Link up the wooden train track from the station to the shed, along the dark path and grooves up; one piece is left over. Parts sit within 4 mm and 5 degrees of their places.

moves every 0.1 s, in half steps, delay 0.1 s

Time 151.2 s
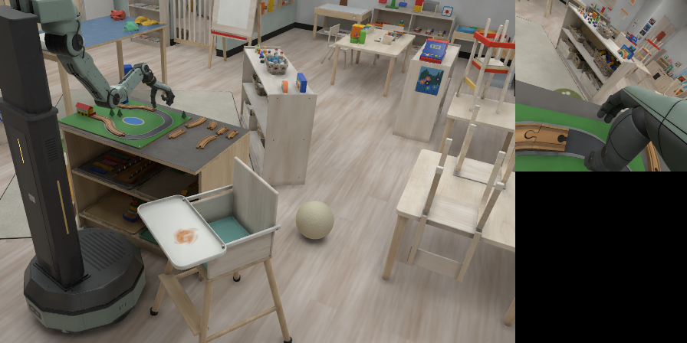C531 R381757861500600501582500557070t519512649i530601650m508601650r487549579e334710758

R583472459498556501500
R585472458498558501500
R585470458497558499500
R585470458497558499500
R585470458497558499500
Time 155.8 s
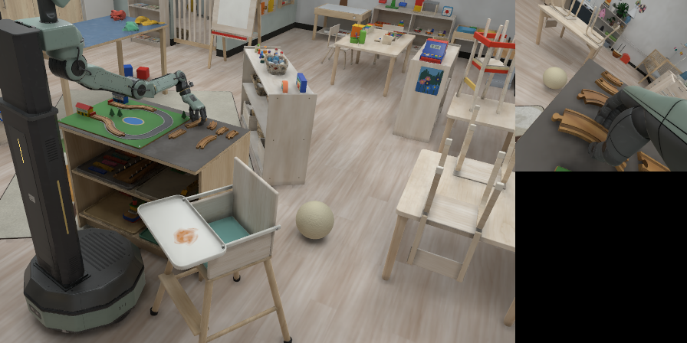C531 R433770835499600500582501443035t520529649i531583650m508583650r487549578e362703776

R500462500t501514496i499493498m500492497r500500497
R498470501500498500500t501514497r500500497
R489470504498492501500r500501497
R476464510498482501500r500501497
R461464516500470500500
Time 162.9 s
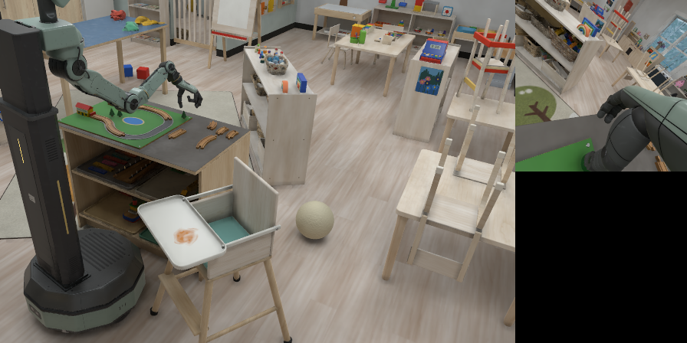C531 R422754855499600501596501528070t519511649i530600650m508600650r487549580e353719768

R596520452499534498500
R591528444499534498500
R587534432499536498500
R584536425499536498500
R566530435499528498500
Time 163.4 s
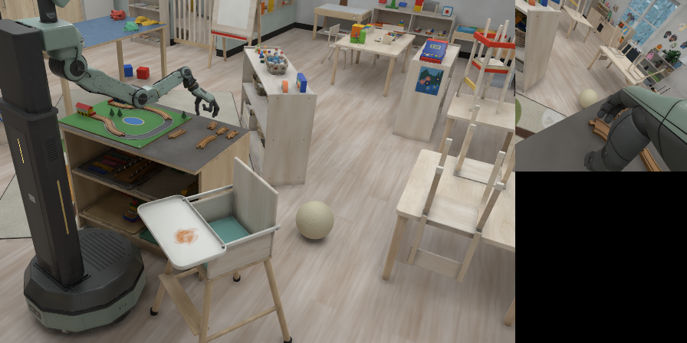C531 R448761839499600500600501493070t519511649i530600650m508600650r487549580e365711768

R543520452499518498500
R521510474499510498500
R506504492
hold
hold
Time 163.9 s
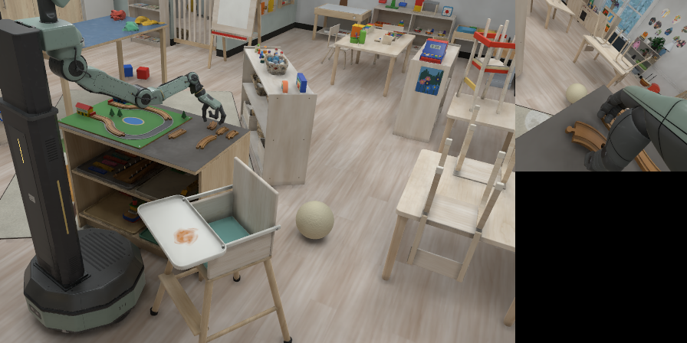C531 R456765830500600500598500481070t519511649i530600650m508600650r487549580e371709765

R500502500t500501500
R500516500t500504500i500496500m500496500
R500530500t500508500i500493500m500493500
R498530501t500510500i500490500m500490500
R500520500t500511500i500489500m501489500
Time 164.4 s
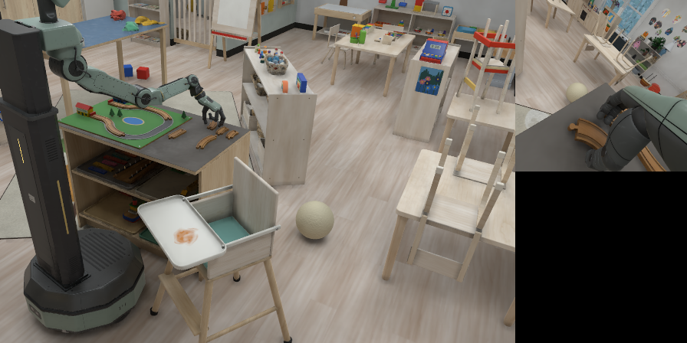C531 R456769830500600500598500481059t519517649i530595650m508595650r487549580e371709765

R500510500t500510500i500489500m501489500
Rt500509500i500495500m500495500
Rt500503500i500496500m500496500
Rt500504500
R500498500t501505499m500497499
R500492500t502516496i500494498m499493497r500500497
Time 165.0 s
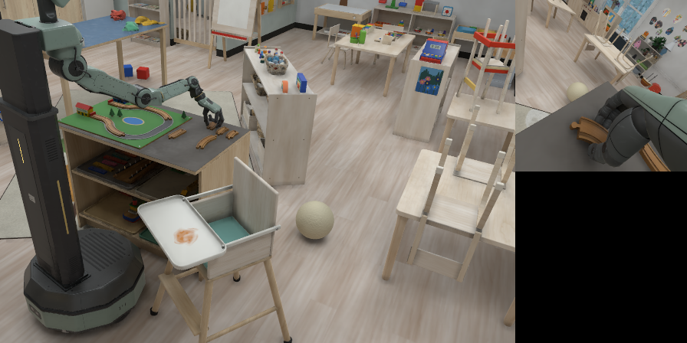C531 R456771830500600500598500481038t519526649i530583650m508583650r487549580e371709765

R500474500t502524493i499489497m499489496r500500496
R497460499t502520495m499491497
R483462500500498500500t501520495i499489498m500490497r500500497
R463472498t501519496r500500497
R440476497500498500500t501518496r500500497
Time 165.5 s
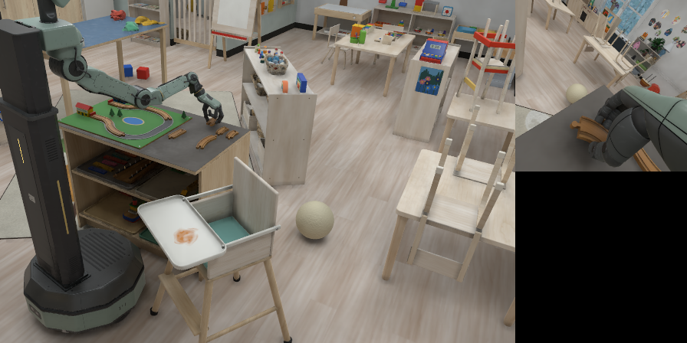C531 R455764830500600500598500482034t519529648i531583650m508582649r487549575e369711765

R425474498500496500500t501517496i499490497m499491497r500501497
R412470496t501516497i499492498m499492498r500501497
R401466496498496501500t501514497i499493498m500493498r500501497
R389468496498494501500t501513497m500494498r500501497
R382496496499494503500i499494499
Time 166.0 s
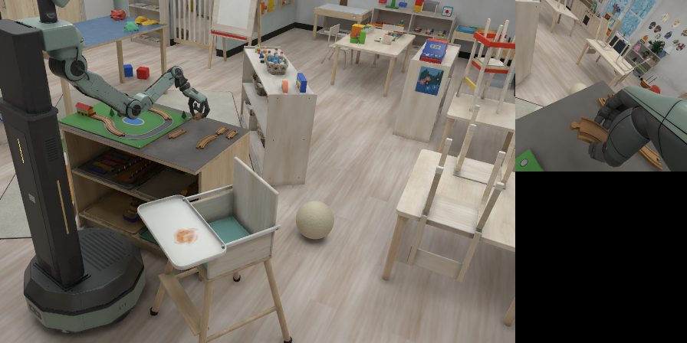C531 R433755829501600501599499485035t519528649i531582650m508582649r487550570e357724760

R378528495499494503500t501512498r500501498
R378544495r500501499
R384546495499496503500t501513498
R412536496499496503500
R446522497
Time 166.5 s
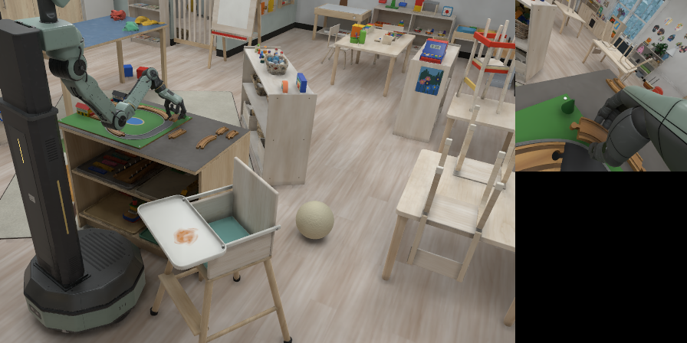C531 R400761828501600501599499490035t519528649i530582650m508582649r487551568e338737753

R477512500498498501500t501511498i500495499m500495499
Rt501510498m500496499
R500500500
R500498500501500502500t501509498i499496499
hold
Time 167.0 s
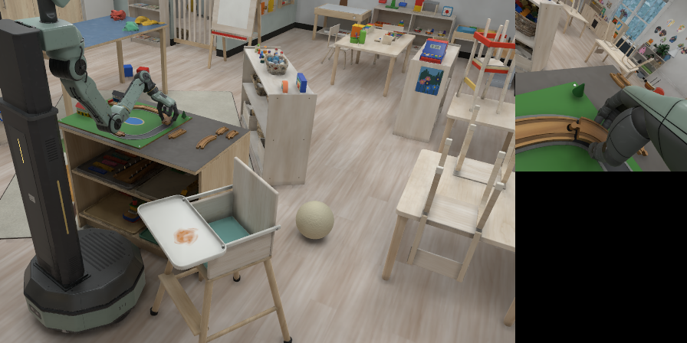C531 R393764827501600500600499491035t519528649i531582650m508582650r487551568e335739751

Rt501508498m500496499
R500502500500502500500t501510498i500495499
Rt501512498i500494499m500495499
R500502500t502514497i499493498m499494498
R500504500m499493498
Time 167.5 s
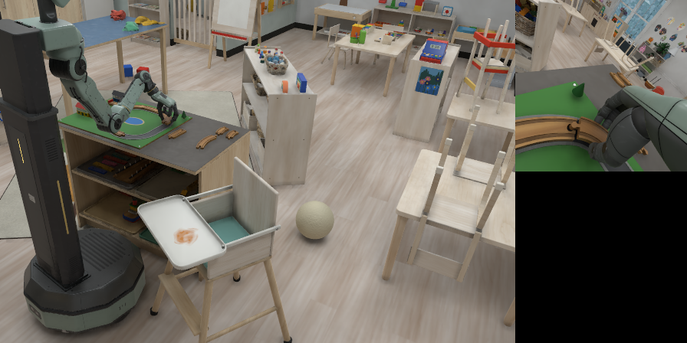C531 R393765827500600500600500490035t519528648i531582650m509582650r487551568e335739751

R498504501t501513498
R497504499m500494498
R500502500
R503502501
hold
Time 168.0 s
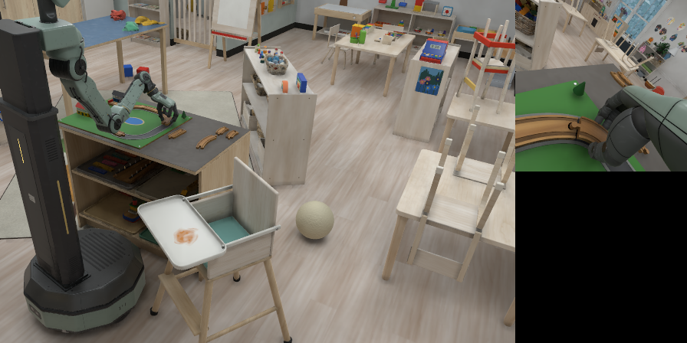C531 R393766827500600500600500490035t519528649i530582650m508582650r487551568e335739750

R498502501t501512497i500495499m500495498
R498502501t501511497
R501502502t501511498
R503504501t501512498i499494499
R500504500500498500500t501515497i499493498m500493498
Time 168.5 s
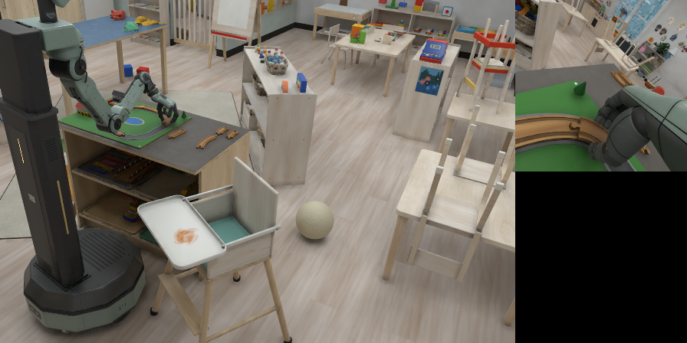C531 R393766828500600500600500490035t519528648i531582650m508582649r487551568e335739751

R500506500t501516497
R500506500t501515497
Ri499493499
hold
hold
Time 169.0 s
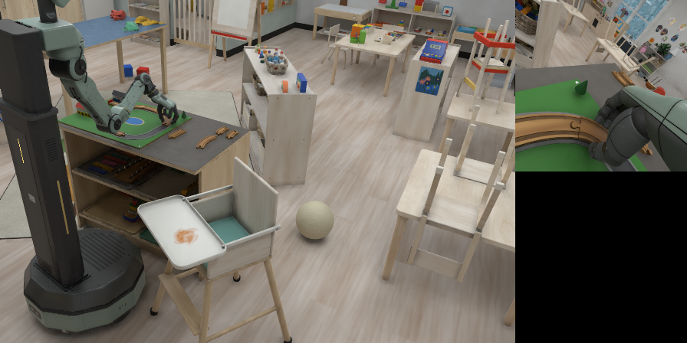C531 R393768828500600500600500491035t519528649i530582649m509582650r487551568e335740750

Rt501507499i500497499m500497499
Rt501500500i500500499m500499500
Rt500499500i500501500m500501500
hold
Rt499500500i500501500m500501500
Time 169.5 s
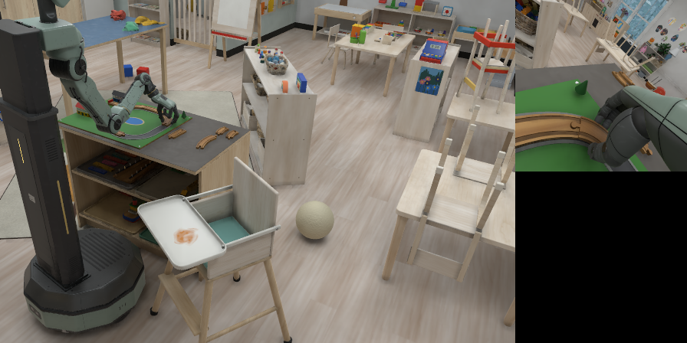C531 R393768828500600500600500491038t520526649i531583649m509583650r487551568e335740750

Rt500499500i500501500m500501500
Rt500495500i500505500m500506500r500500501
Rt500492500i500508500m500509500r500498505
Rt500490500i500511500m500511500r500499506
Rt500490500i500512500m499511500r500499506
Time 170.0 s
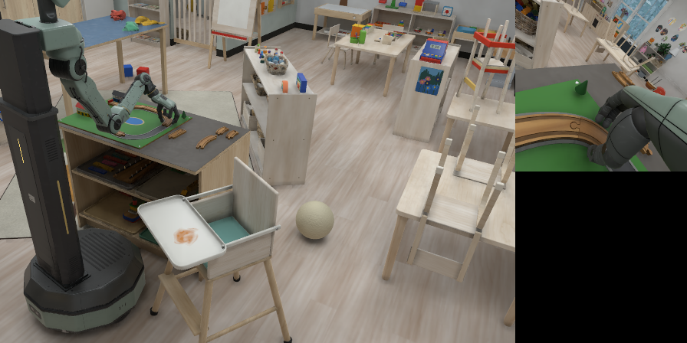C531 R393768828500600500600500491048t519522649i531588650m509589650r487551569e335740750

Rm499508500r500499506
Rr500499505
Rr500499504
hold
hold
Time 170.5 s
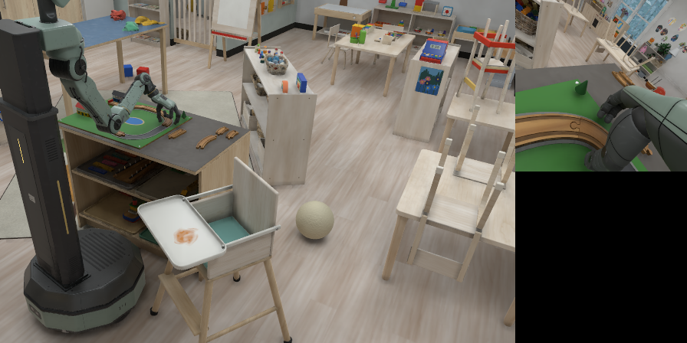C531 R393768828500600500600500491069t519512649i531600650m508600650r487549579e335740750

hold
R500492500
R500482500
R508476499
R523478494500502500500
R550480485500504500500
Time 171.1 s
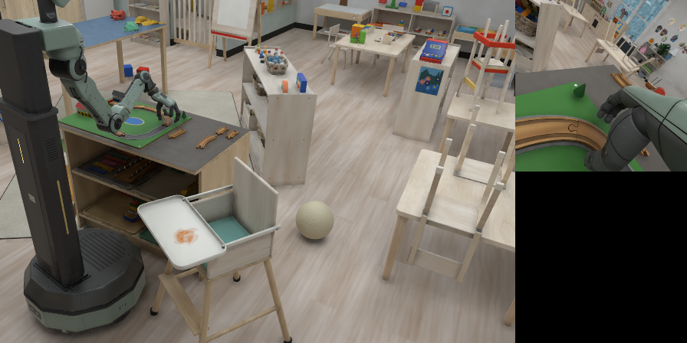C531 R394764828500600500600500491070t519512649i531600650m508600650r487548579e335739751

R581478478500508500500
R601482474500510500500
R606494470500510500500
R606500470500510500500
R605500472499510498500
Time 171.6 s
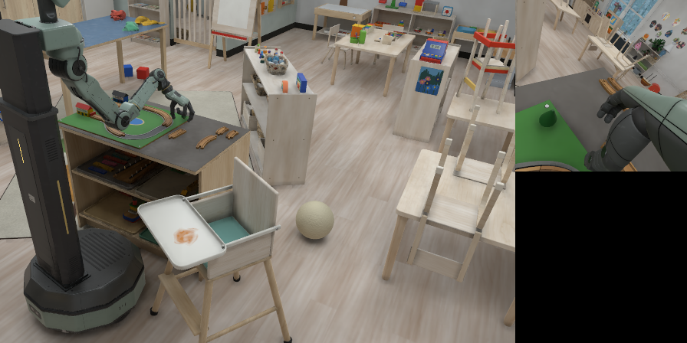C531 R416760822500600500599501484070t519512649i531600650m508601650r487548579e346735753

R605498472499508498500
R607498472502508499500
R606500470501510497500
R606500470499510498500
R605500472499510498500
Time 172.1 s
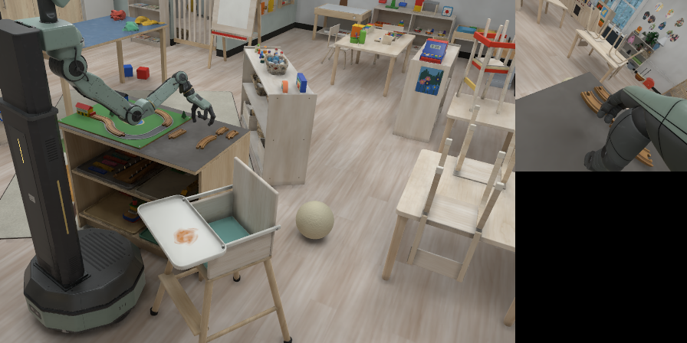C531 R446760814499600500597501475070t519512649i531600650m508601650r487548579e362726754

R605498472501510497500
R597502475501508497500
R581508478501508497500
R570512482501506497500
R561516486501506497500
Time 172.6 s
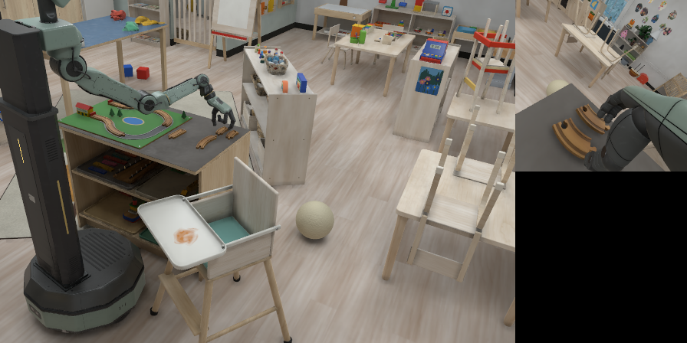C531 R473761806499600500594501467070t519512649i531600650m508601650r487548580e379711755

R547518490
R531516492499502498500
R512508498
hold
hold
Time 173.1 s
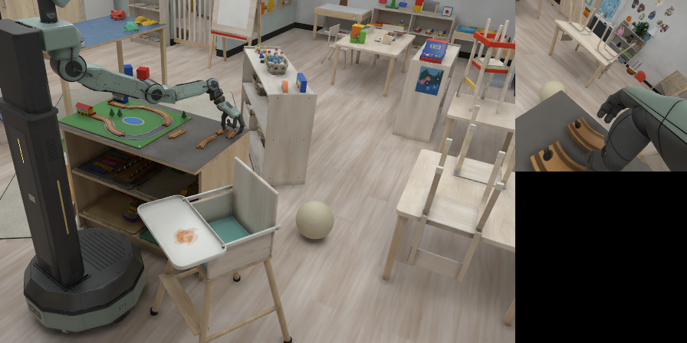C531 R484764803499600500593500464070t519512649i531600650m508601650r487548580e388699757

hold
R500518500502500499500t500503500i500497500m500497500
R500532500t500507500i500493500m500493500
R498532501t500510500i500490500m500490500
R499520503t500511500i500489500m500489500
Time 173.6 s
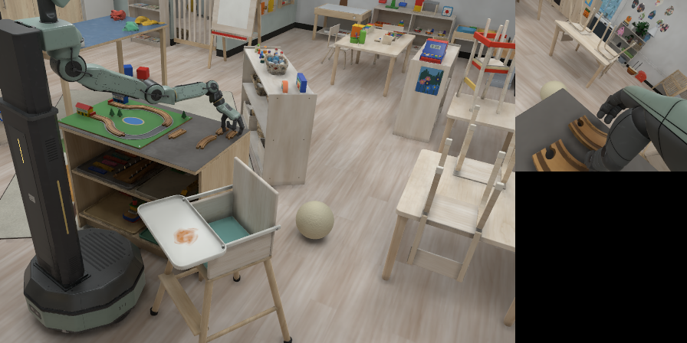C531 R484768803500600500593500464064t519514649i531597650m508597650r487548580e387699757

R501510502t500510500i500489500m500490500
Rt500510500i500495500m500495500
Rt501503500i500495500m500495500
Rt501504500
R499498498t501509498i500495499m500496499r500500499
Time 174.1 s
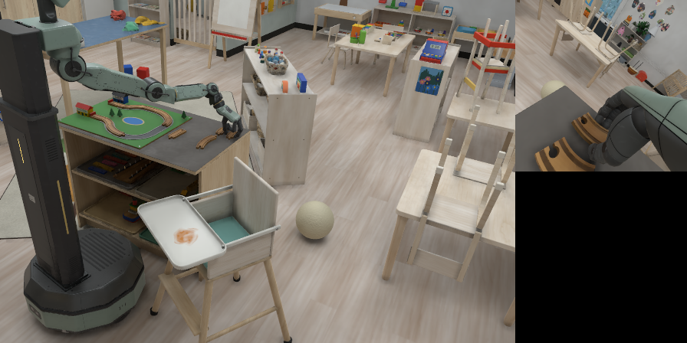C531 R484771804500600501593500464039t519526649i531584650m508585650r487548580e388697757

R499492498t502520495i499492498m500493497r500500496
R500474500t502525493i499489497m500490496
R498460501t502521495i499490498m500491497r500500496
R487468498500494500500i499488497m499489497r500500497
R473484496500490500500t502519496i499489498r500500497
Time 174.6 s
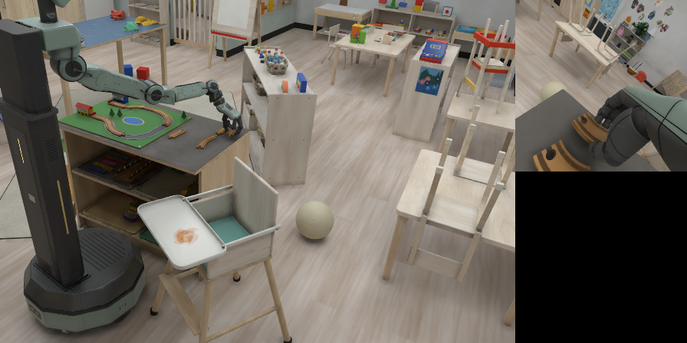C531 R484766804500600501593500464035t519529648i531583650m508583650r487549575e387700756

R465492495500486500500t502517496i499490498m499490497r500501497
R459490493500482500500t501516496i499491498m500492497r500501497
R454490490500480500500t501515497i499492498m500493498r500501497
R452490491498480501500t501513497i499493498m500494498r500501497
R452492491499480503500
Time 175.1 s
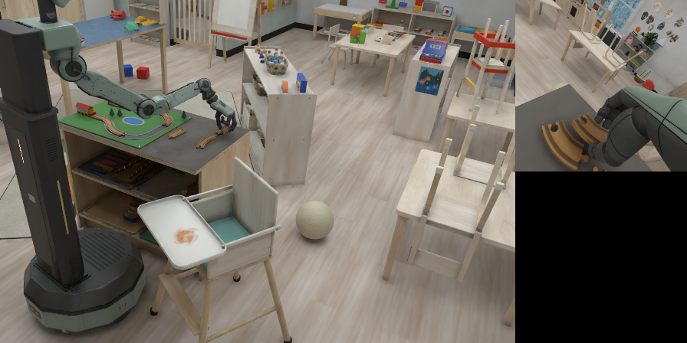C531 R474762802501600501597499478036t519528649i531582650m508583650r487550570e377718750

R450492490501478502500r500501498
R437492488500472500500t501514497r500501499
R425492485500468500500t501516497i499492499m500493498
R416492484499466503500t501517497
R408496483499460503500
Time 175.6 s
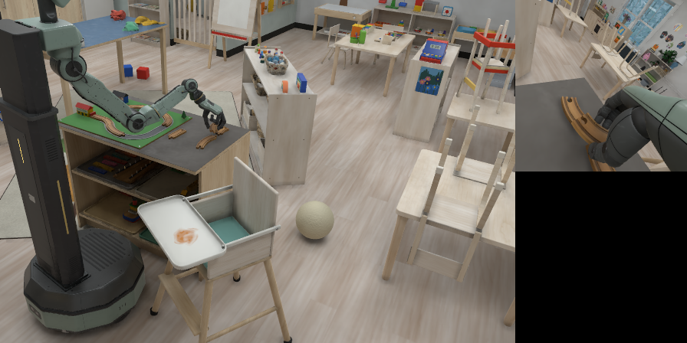C531 R457759799501600501600499502036t519528649i531582650m508583650r487551568e365733741

R399500482499456503500t502515497
R390502481501452502500t501512497i499493498m499494498
R381502480501448502500t501510498i499494498m499495498
R378502478499448503500t501509499i499495499
R380502478499448503500t501511498
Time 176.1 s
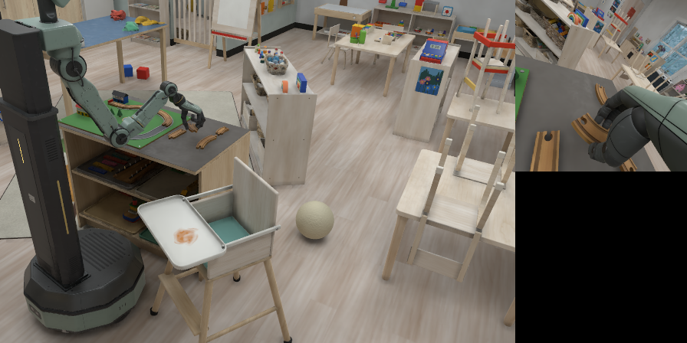C531 R428759793501600501590498544036t519527649i531582650m508583650r487551568e347746727

R380502478499448503500t502515497i499493498m500494498
R378502478499448504500
R379502480499448504500t501513497i500494498
R381502480499448503500t501514497i500493499
R380506478499448503500t501515497
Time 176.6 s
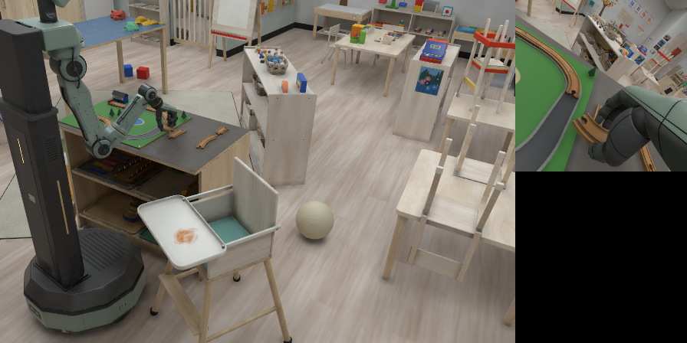C531 R394759787501600501558499582036t519527649i530582650m508582649r487551568e330753712

R378512478499448504500t501517496i499492498m500493498
R378520478499446504500t501516497i499492498
R383524481499448503500t501515497
R411522486499462503500
R444516492499476504500t502514497i499493498m499494498
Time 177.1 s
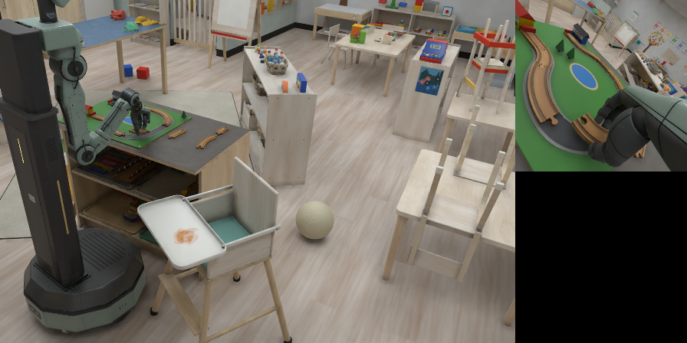C531 R361762781502600500511500599036t519528649i531582650m508583650r487551568e315755698

R473510496499488504500
hold
Rt501515497m500493498
Rt501516496i499492498
Rt501517496
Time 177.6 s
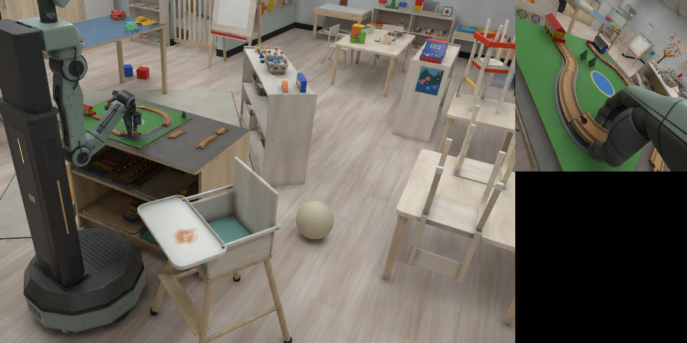C531 R353764779500600500500500600036t519528649i531582650m508583650r487551568e312755695

R497500499
R497502499500502500500m499492498
hold
R500502500
R500502500
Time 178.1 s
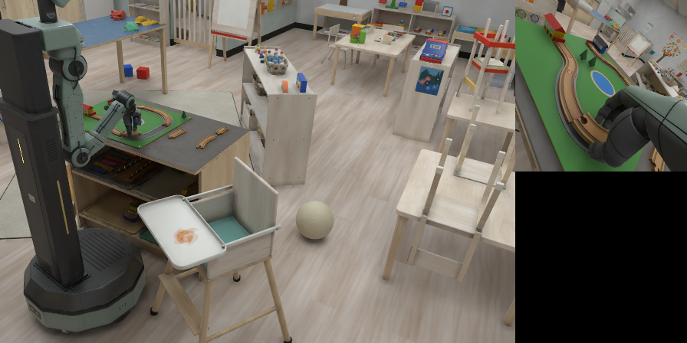C531 R353764779500600500501500600036t519528648i531582650m508583650r487551568e312755694

R500504500
R500504500
R501504502
R500502500
R497500497
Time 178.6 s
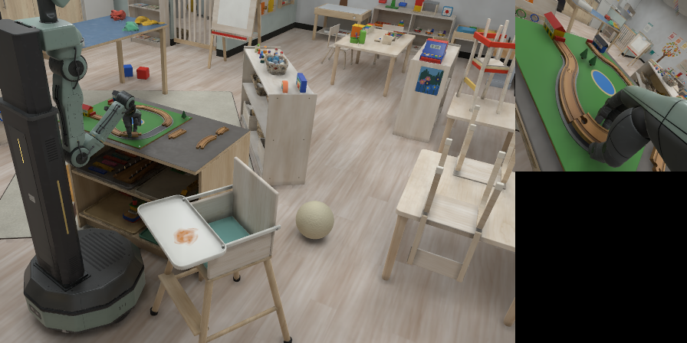C531 R353766779500600500501500600036t519528648i531582650m508583650r487551568e311755694

R497502499
R501502504t502516497
R501502502
hold
R497502499500502500500
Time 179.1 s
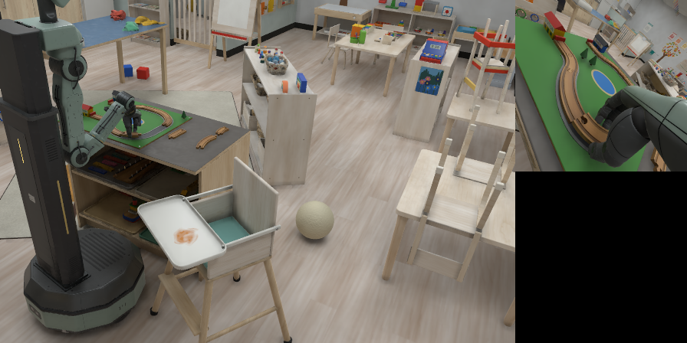C531 R353766779500600500501500600036t519528649i531582650m508582650r487551568e311755693

R497504499t501515497m500493498
R497506499500502500500
R500506500
R500504500
hold
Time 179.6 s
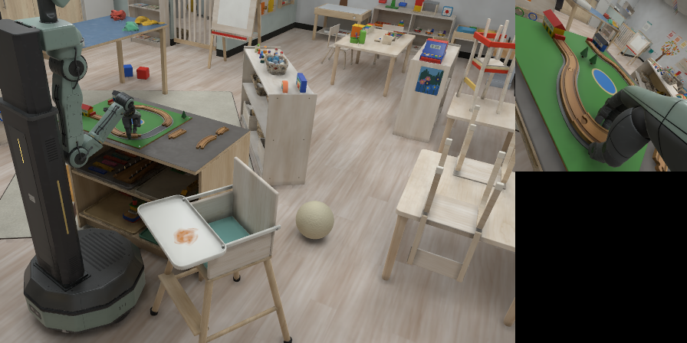C531 R352767779500600500502500600036t519527649i531582650m508582650r487551568e310755692

hold
Rt501511498i500494499m500495498
Rt500504499i500498499m500498499
Rt500499500i500501500m500501500
hold
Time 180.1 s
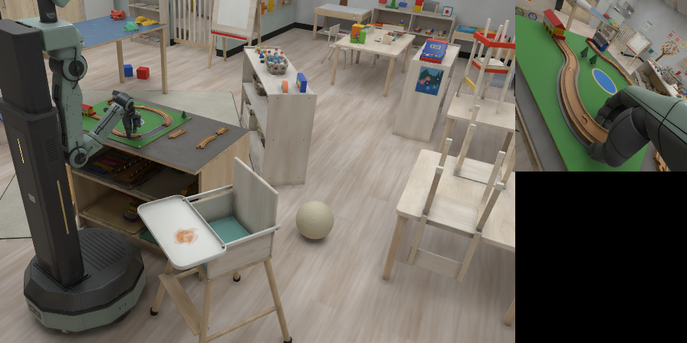C531 R352768779500600500502500600037t519526649i531583649m508583650r487551568e310755692

Ri500501500m500501500
Rt500499500i500501500m500501500
Rt500498500i500503500m500503500
Rt500494500i500506500m500507500r500499503
Rt500492500i500509500m500510500r500499506
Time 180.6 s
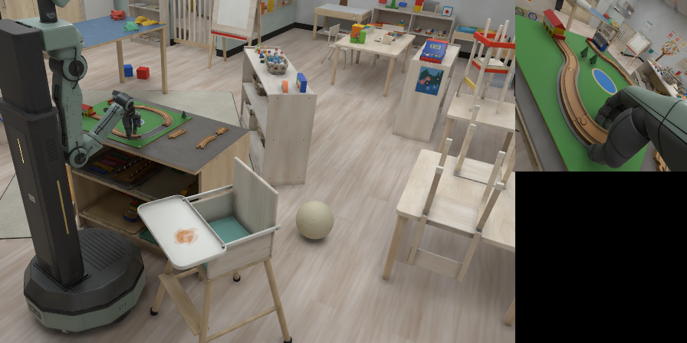C531 R352768779500600500502500600043t519524649i531586650m508586650r487551568e310755692

Rt500490500i500511500m500511500r500499506
Rt501491500i500510500m500510500r500499507
Rr500499506
hold
Rt500499500r500499502
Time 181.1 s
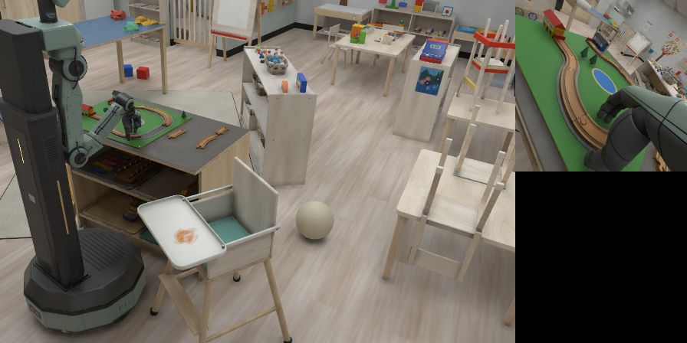C531 R352767779500600500502500600069t520512649i531600650m508601650r487549578e310755692

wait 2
R500498500
R500490500
R503480501500502500500
R515476506500508500500
R531478510500514500500
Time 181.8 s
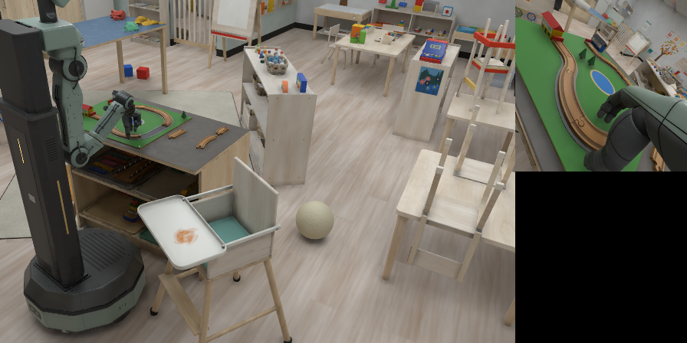C531 R353765779500600500504500600070t520511649i531600650m508601650r487548579e311755693

R563478518500530500500
R594480527500546500500
R606488531500552500500
R608496533499552498500
R608498533499552498500
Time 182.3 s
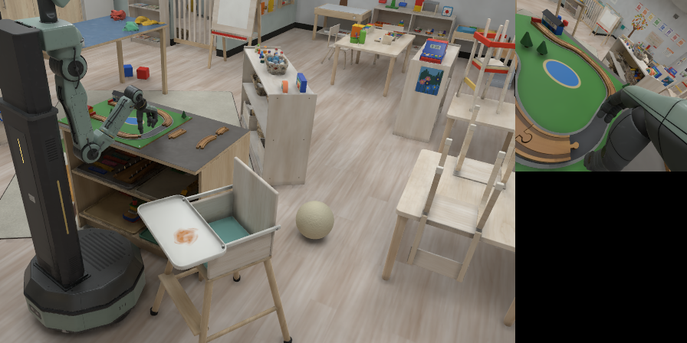C531 R375760786499600500540500592070t520511649i531600650m508601650r487548579e321755704

R608498533499552498500
R608500533501552497500
R608500533501554497500
R608500533499554498500
R608500533499552496500
